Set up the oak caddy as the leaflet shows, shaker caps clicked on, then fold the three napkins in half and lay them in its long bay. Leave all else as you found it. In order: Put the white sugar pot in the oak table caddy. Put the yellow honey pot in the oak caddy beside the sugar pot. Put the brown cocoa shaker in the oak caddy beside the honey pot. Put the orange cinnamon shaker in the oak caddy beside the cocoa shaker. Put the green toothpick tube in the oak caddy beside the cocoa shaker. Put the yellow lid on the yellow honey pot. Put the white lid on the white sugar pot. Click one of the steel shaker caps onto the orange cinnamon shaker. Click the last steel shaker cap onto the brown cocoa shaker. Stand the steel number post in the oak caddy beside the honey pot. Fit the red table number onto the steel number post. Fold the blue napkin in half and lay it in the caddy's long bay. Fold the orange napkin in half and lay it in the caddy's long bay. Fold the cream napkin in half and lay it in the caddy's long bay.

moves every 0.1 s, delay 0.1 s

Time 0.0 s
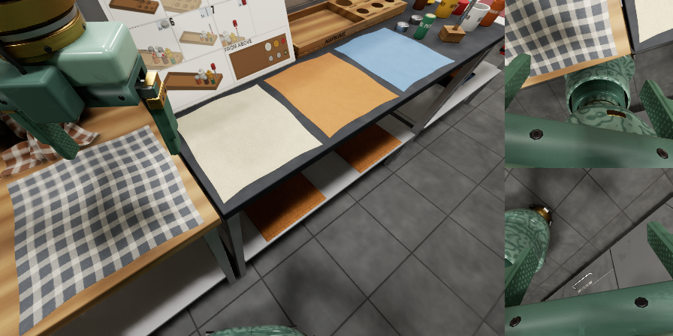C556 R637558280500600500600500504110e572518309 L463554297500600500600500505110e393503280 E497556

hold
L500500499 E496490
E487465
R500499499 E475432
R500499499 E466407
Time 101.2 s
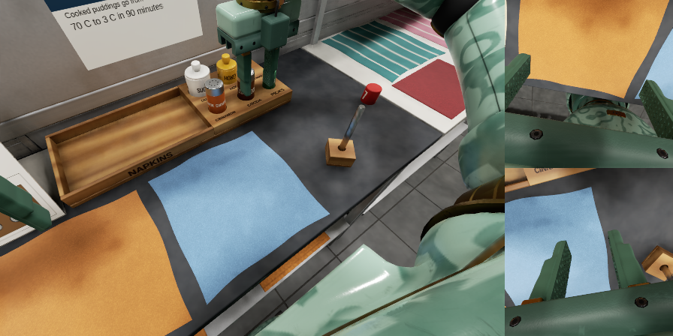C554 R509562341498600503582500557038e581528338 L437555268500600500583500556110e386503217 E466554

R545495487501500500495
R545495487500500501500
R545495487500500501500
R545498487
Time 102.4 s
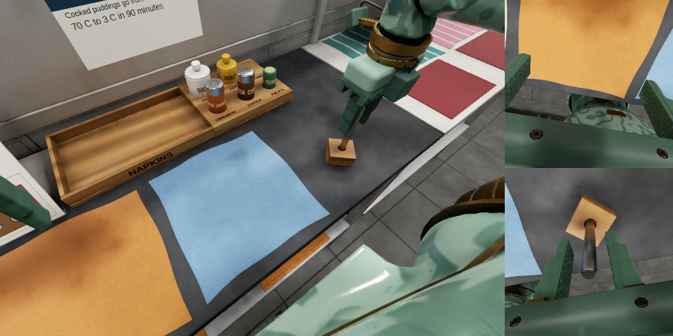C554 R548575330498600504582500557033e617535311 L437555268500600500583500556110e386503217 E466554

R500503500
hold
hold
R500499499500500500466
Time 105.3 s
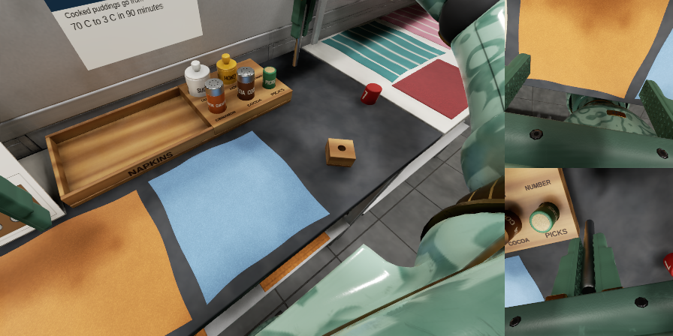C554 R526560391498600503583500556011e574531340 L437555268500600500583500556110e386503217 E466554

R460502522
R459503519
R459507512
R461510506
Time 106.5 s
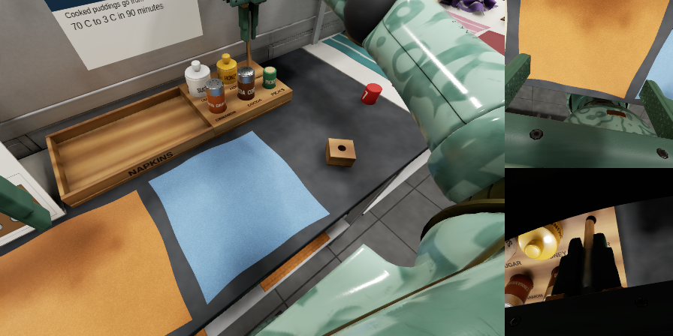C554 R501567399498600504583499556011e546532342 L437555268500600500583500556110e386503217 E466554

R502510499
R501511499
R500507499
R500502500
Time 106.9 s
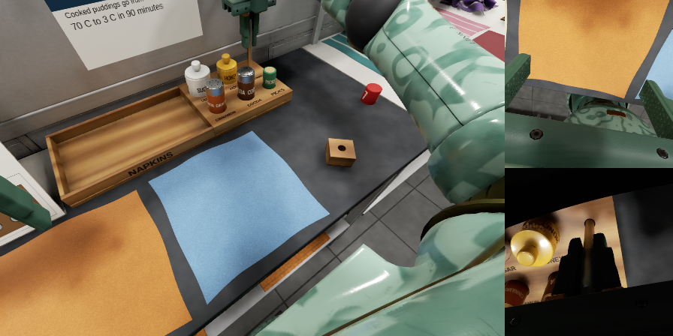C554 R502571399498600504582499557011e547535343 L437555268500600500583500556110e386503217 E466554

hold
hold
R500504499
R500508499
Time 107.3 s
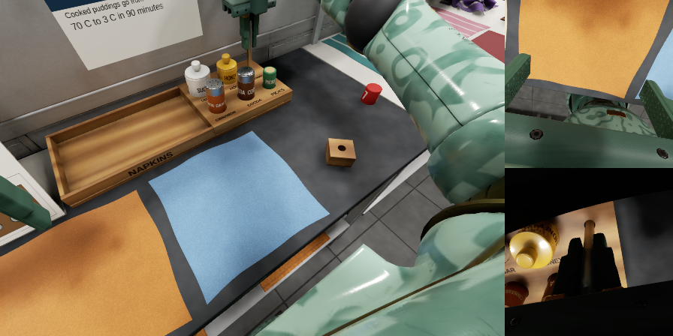C554 R501572399498600504583499556011e547535343 L437555268500600500583500556110e386503217 E466554

R501511499
R501510499
R500506500
hold
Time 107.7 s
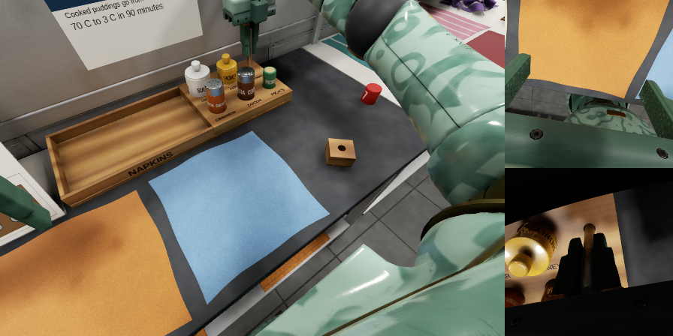C554 R501576399498600504582499557011e548537343 L437555268500600500583500556110e386503217 E466554

R500503500
hold
R500503500500500501500
R500504500
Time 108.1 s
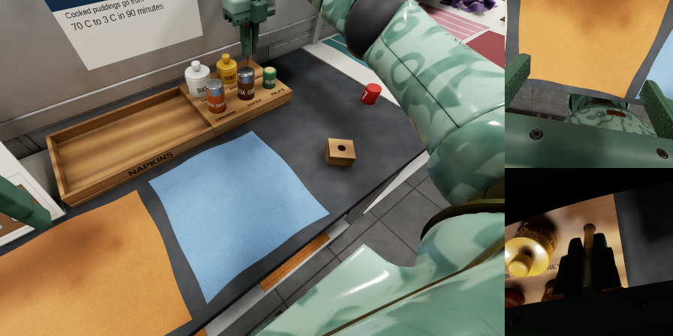C554 R501576399498600504582499557011e548537343 L437555268500600500583500556110e386503218 E466554

R500506500
R500507500
R500509500
R500510500
R500512500
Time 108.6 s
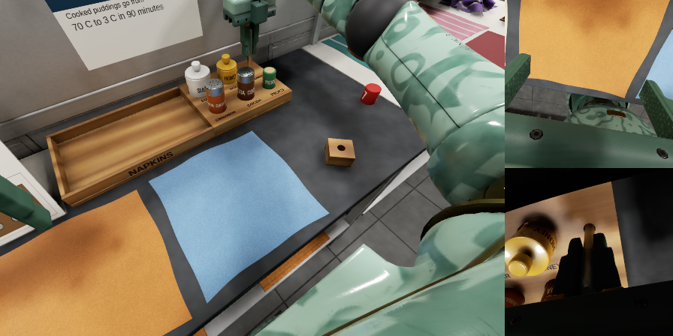C554 R501576400498600505582499557011e548538343 L437555268500600500583500556110e386503218 E466554

hold
hold
R500509500
R500505500
R500503500
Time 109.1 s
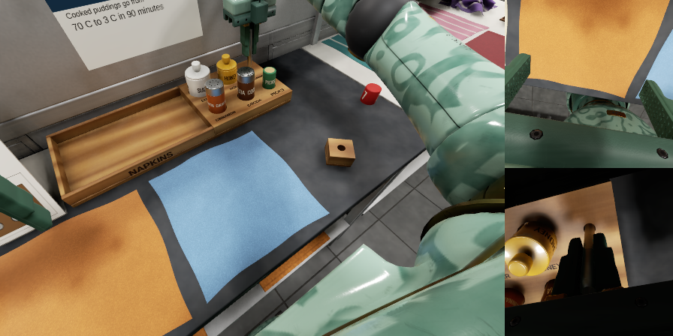C554 R502576399498600505582499557011e548538343 L437555268500600500583500556110e386503218 E466554

R500501500500500500510
R500500500500500500500
R500499500500500500510
hold
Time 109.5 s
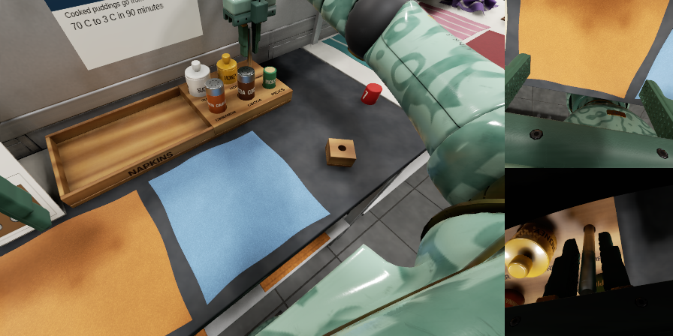C554 R502576399498600504582499557030e548537343 L437554268500600500583500556110e386503217 E466554

R500499499
hold
hold
hold
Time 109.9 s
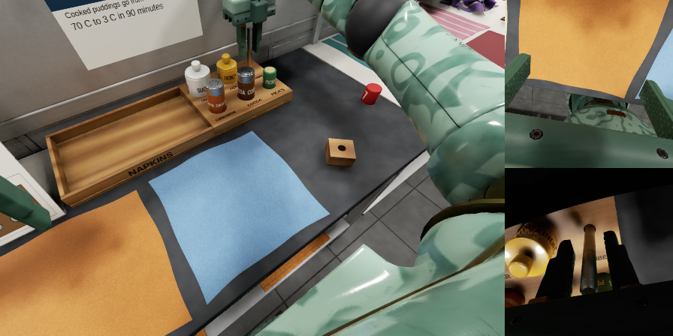C554 R501576399498600504582499557030e548537343 L437555268500600500583500556110e386503217 E466554

hold
hold
hold
hold
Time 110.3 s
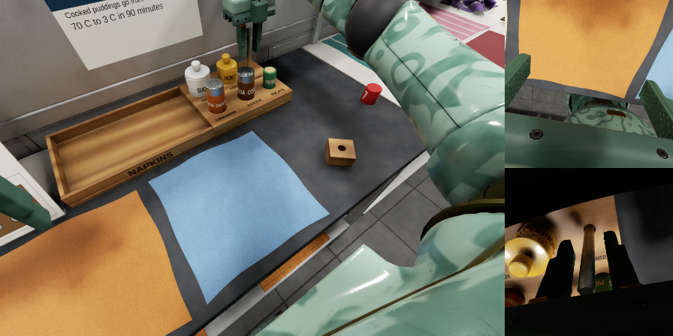C554 R501576399498600504582499557030e548537343 L437555268500600500583500556110e386503217 E466554

R500498499
R500492499
R500485500
R500477500
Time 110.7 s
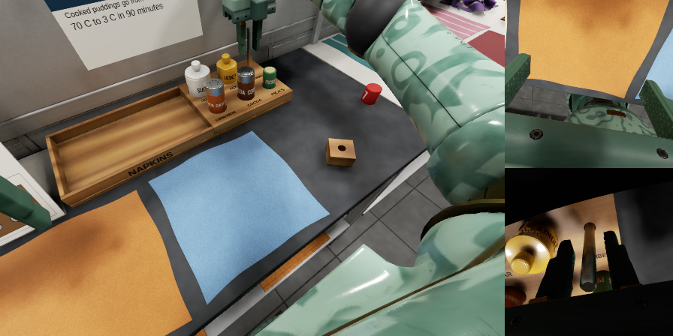C554 R501574399498600504583499557030e548537343 L437555268500600500583500556110e386503217 E466554

R500472499
R501470499
R501472500
R500478500
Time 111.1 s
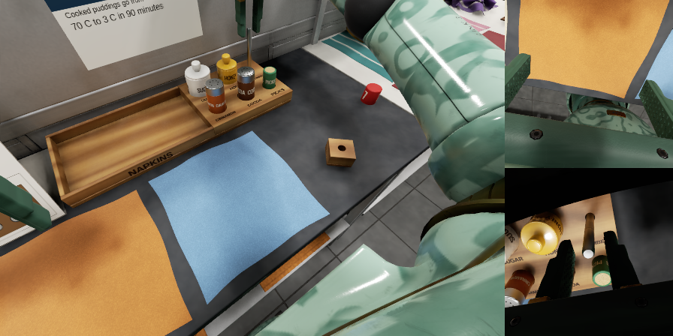C554 R502562399498600504583499556030e545530342 L437555268500600500583500556110e386503217 E466554

R500485500
R500492499
hold
hold
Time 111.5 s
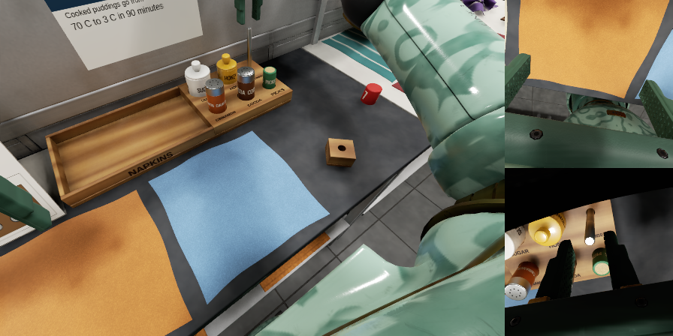C554 R501557399498600504583499556030e543526342 L437555268500600500583500556110e386503217 E466554

hold
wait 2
R512499499500500500503
R525498497500500500508
R537498495
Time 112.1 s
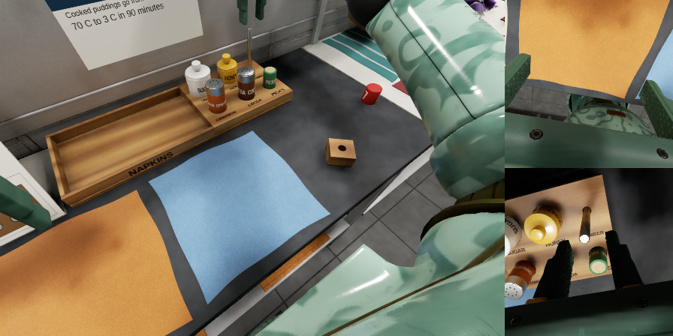C554 R505557399498600505583499556038e545526342 L437555268500600500583500556110e386503217 E466554

R543499493500500500503
R545504491500500501500
R544508488501500501503
R544511486501500501500
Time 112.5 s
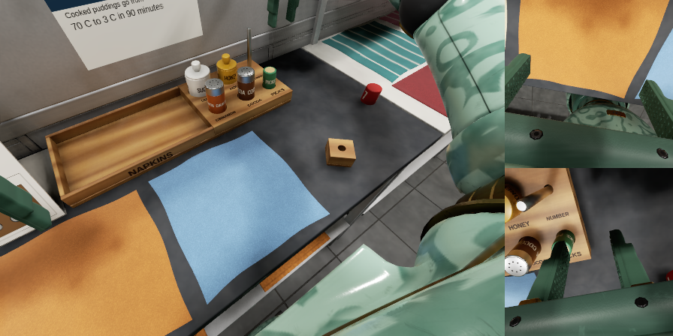C554 R525558395497600506583499556044e570531341 L437555268500600500583500556110e386503217 E466554

R543512486501500501503
R543512486501500502500
R543512486501500502503
R544512486501500501500
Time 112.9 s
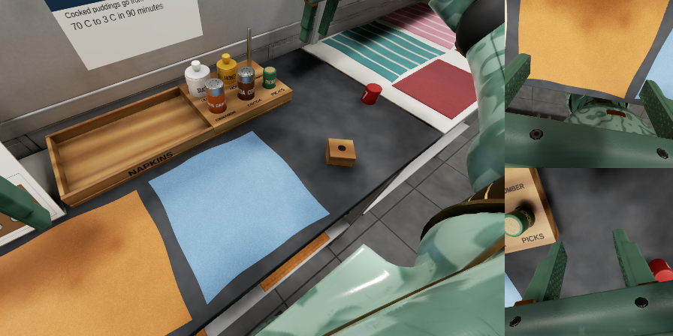C554 R543564389495600508583499556050e591535334 L437555268500600500583500556110e386503217 E466554

R543512486501500501503
R542512486501500501500
R542512486502500502503
R542513486
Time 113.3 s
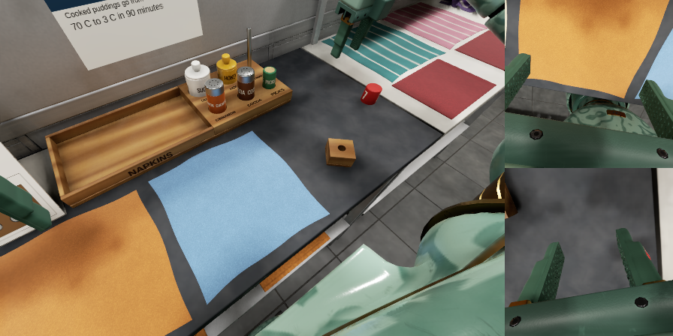C554 R561570383493599511583500556056e607537322 L437555268500600500583500556110e386503217 E466554

R541515487501500501500
R535522489501500501500
R529530492
R520538495
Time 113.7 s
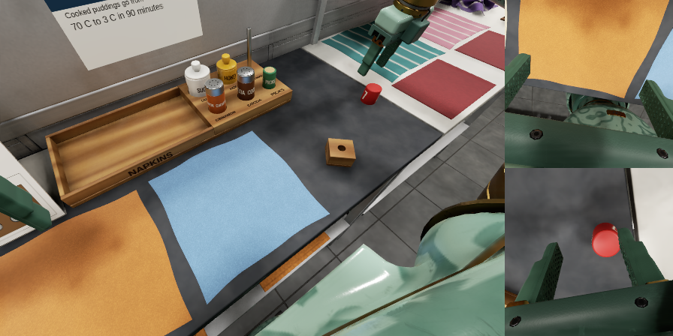C554 R574578378492599512582500557056e616535313 L437555268500600500583500556110e386503217 E466554

R511540497
R505533499
R502522499
R501510499
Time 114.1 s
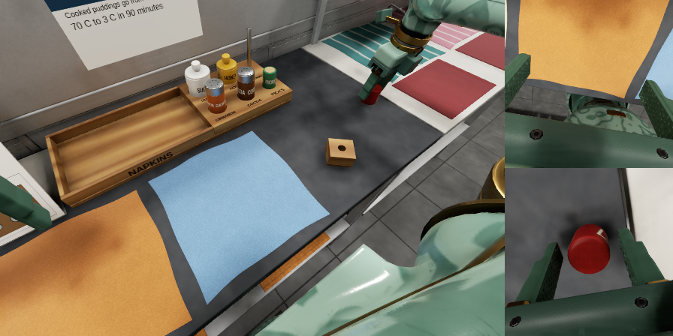C554 R579594377492599512582500557056e619534308 L437555268500600500583500556110e386503217 E466554

hold
hold
R500500500500500500493
hold
R500499499500500500493
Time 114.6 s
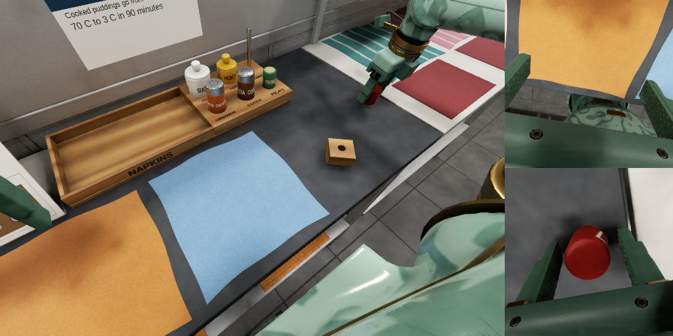C554 R579594377492599512582500557049e619534308 L437555268500600500583500556110e386503217 E466554

R500499499
R500499500500500500493
hold
R500500500500500500493
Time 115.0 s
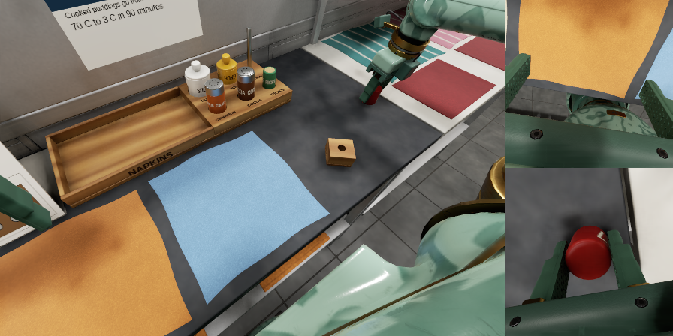C554 R579594377492599512582500557037e619534308 L437555268500600500583500556110e386503217 E466554

hold
R500500499500500500493
R500500499500500500504
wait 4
R499489500500500500500
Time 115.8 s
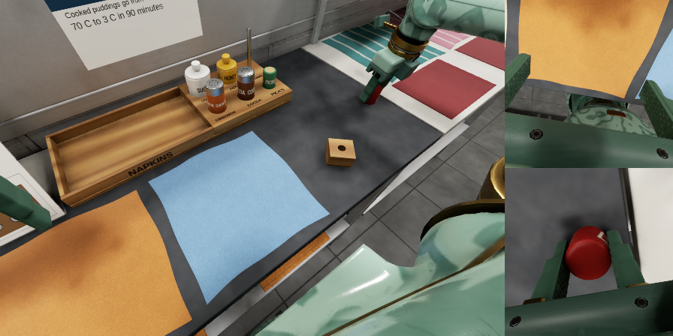C554 R579594377492599512582500557037e619534308 L437555268500600500583500556110e386503217 E466554

R496477501
R486469504
R476468506
R470468508
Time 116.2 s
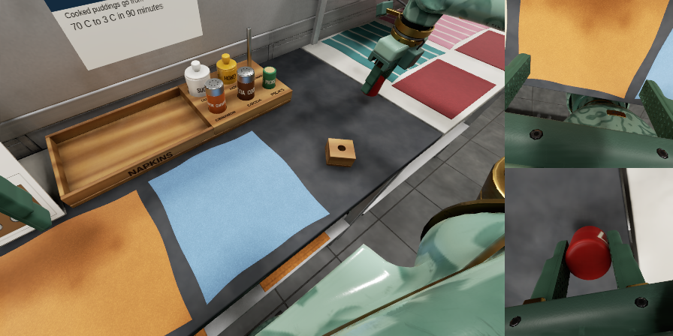C554 R576586378492599512582500557037e618534310 L437555268500600500583500556110e386503217 E466554

R469468509
R468469510e477502526
R467469510
R467469510
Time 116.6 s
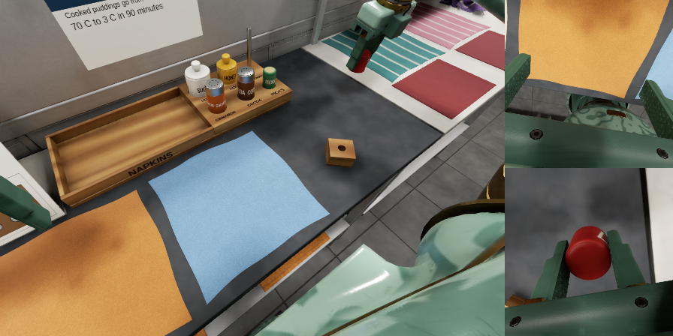C554 R563573382492599512582500557037e610537320 L437555268500600500583500556110e386503217 E466554

R466472509
R463478510
R460485510
R457489510
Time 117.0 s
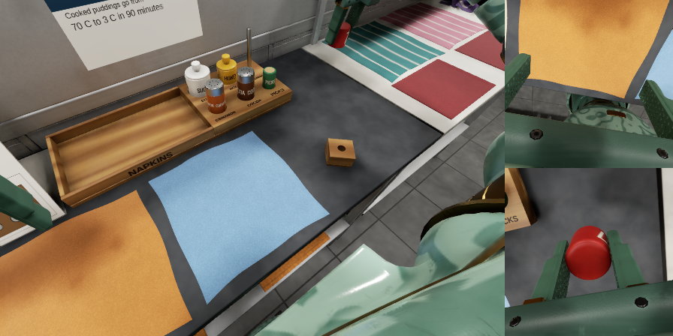C554 R548561387492599512583500556037e597535330 L437555268500600500583500556110e386503217 E466554

R456490510
R456490510
R457490510
R457491511
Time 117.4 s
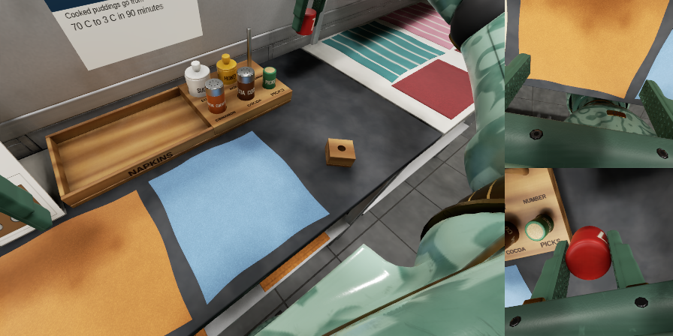C554 R530557392492599512583500556037e581532338 L437555268500600500583500556110e386503217 E466554

R457493511
R456497510
R458501509
R468505507
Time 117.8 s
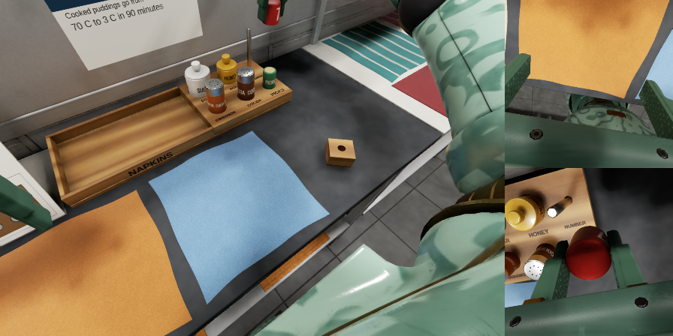C554 R509554397492599512583500556037e557528343 L437555268500600500583500556110e386503217 E466554

R480506504
R492504502
hold
hold
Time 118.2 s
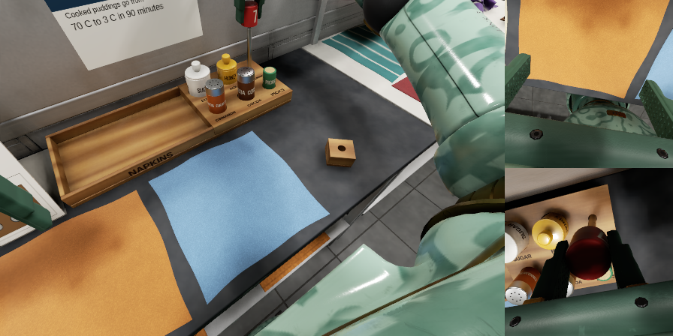C554 R501556399492599513583499556037e551529343 L437555268500600500583500556110e386503217 E466554

R500502500
R500505501
R500506500
R501506500
